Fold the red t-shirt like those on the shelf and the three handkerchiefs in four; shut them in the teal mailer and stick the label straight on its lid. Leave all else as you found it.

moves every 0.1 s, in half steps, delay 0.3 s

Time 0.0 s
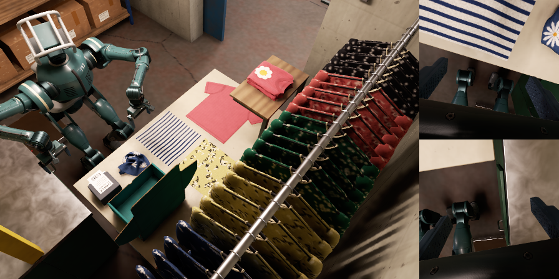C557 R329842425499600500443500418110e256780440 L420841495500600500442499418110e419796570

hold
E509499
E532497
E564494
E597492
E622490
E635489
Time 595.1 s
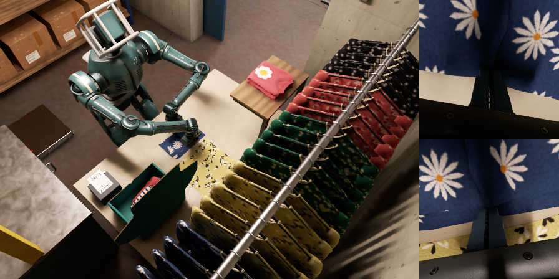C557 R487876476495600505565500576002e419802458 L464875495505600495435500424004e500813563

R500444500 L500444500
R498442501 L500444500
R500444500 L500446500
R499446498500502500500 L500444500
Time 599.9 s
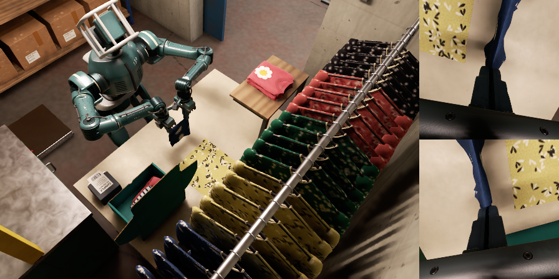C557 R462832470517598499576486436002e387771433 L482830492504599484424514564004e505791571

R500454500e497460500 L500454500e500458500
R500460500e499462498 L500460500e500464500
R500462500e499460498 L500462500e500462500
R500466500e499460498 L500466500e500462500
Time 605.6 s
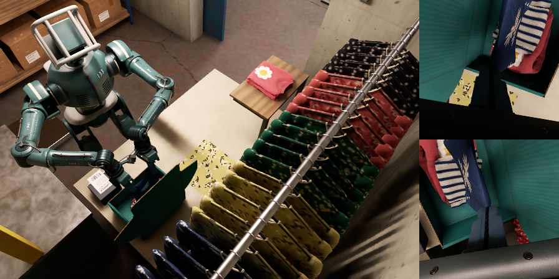C557 R432815378537591482569460440002e338762394 L452814401523591466431540560004e458773491

R525536479 L523534478496500496500
R522538482498500496500 L519540482
R516544485497500497500 L516544485497500497500
R515544487496500496500 L514544488497500497500
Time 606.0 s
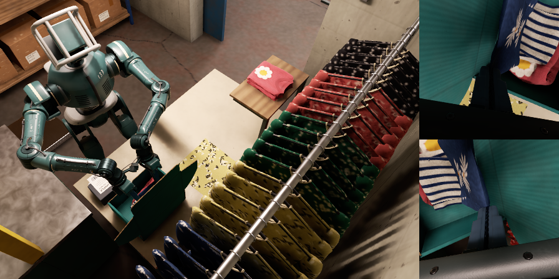C557 R437820371540589479568456442002e342766395 L456819394526589464432544559004e454774488

R511546491 L511544491497500497500
R504546498 L506546497
R499544501 L497546503
R489542509 L489542512
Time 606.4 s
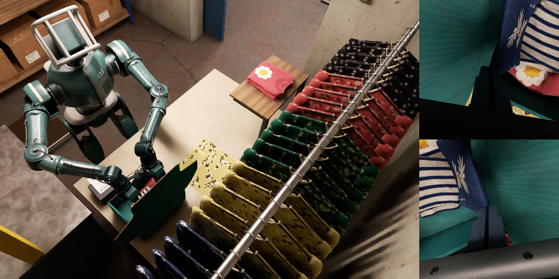C557 R440830368542588478567453443002e345772395 L460828391528588462433546558004e453780487

R479538516e480508492 L481538518
R474534522e476502491 L475534521
R471532522e474504493 L471534522
R473532524e474504493 L471532525
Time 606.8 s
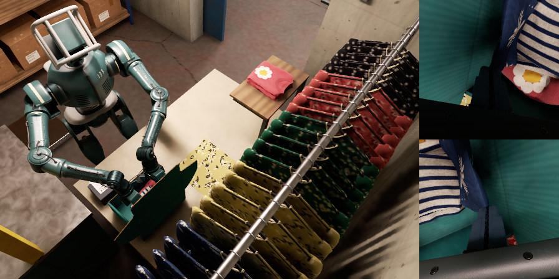C557 R439840369542588478567453443002e343775395 L459838392529588462433547557004e454785488

R471530522499500499500 L471530525499500499500
R473528524 L471530525
R471528525500500497500 L471528525
R470528524 L471526525499500499500
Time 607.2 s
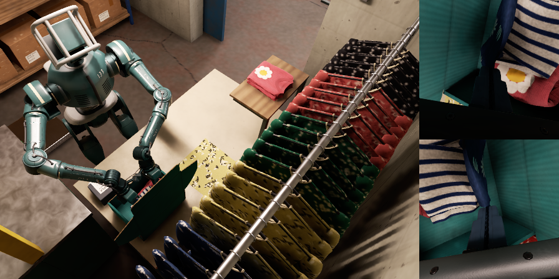C557 R433847375542588477567453443002e338776393 L452845397529588461433547557004e457789491

R470528524499500499500 L470528527
R471528525 L469528525500500497500
R473526524499500499500 L471526522
R482516513 L484518515
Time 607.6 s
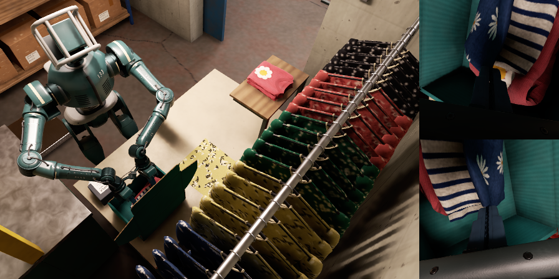C557 R426853380544587477566451443002e332779392 L446852403530587460434549557004e458792494

L496506504
hold
hold
hold
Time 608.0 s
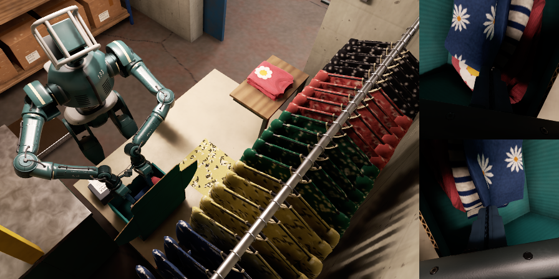C557 R422857384545586476566450444002e329780391 L441856407531586460434550557004e458794495

R500500500
hold
L500500500499500499500
R500500500500500500514 L500500500499500499512
R496490502 L497488506500500503500e506488503
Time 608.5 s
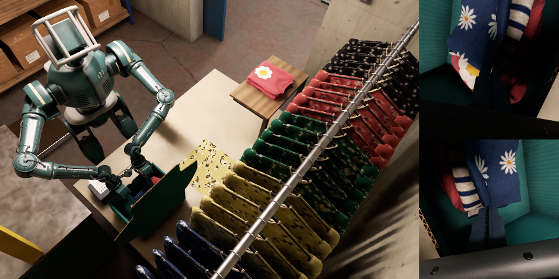C557 R422857384544586476566450444002e329780391 L441856407531587461434549557004e458794495

R486474506502502504500 L492470512503500506500
R476454511503502506500 L487452518
R470440515503500503514 L480440525501502501515
R470432518503500503500 L480432531503500503500
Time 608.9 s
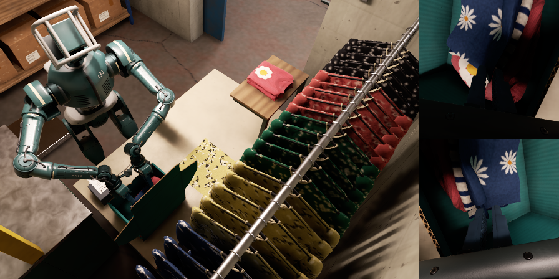C557 R421856384544587476566451444016e327779391 L441854408530587460434549557016e459792495

R476430524504500504500e477456501 L484430535506500505500
R484430529507498510500e490458502 L490430534507500510500
R491430530510498512500e504460504 L496430534509500511500
R493430531512500514500 L497430533510500512500
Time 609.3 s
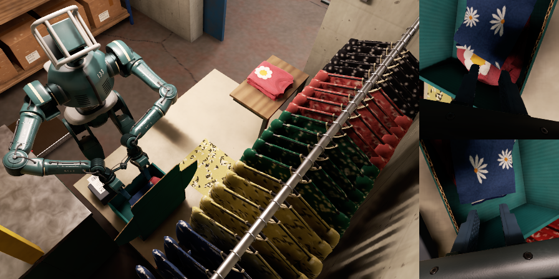C557 R415842388541588478567454442030e321771391 L437840413528588462433546558031e463785498

R493430531512500514500 L499430534512500514500
R495448523509500511500 L498446526509500511500
R499478510
L500498500
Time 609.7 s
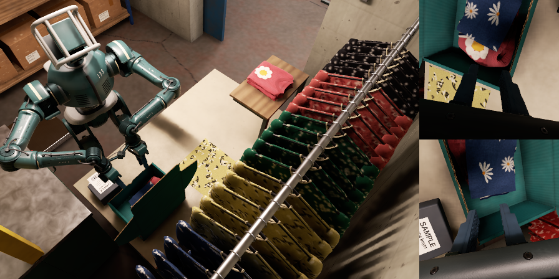C557 R413826395534593485571464439030e322762392 L436825421520593468429536561031e467778502

hold
hold
hold
B500502500
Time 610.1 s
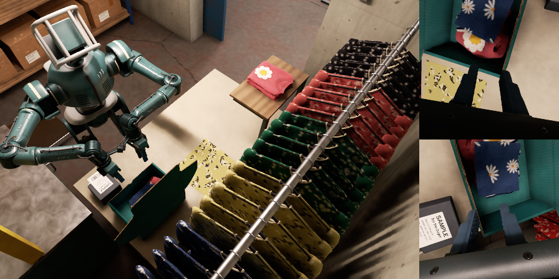C557 R413821397530594488572469438030e322761392 L436820423516594471428532562031e467777502

B500505502
B500510504
B499516505
B499521506
B499525507
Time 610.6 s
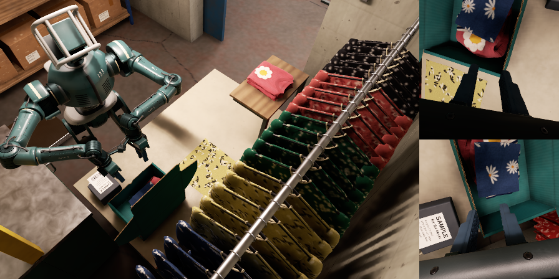C557 R414822398531594488572469438030e325761393 L437820425517594471428532562031e469777504

B499529509
B498532510
B498534511
B498535511
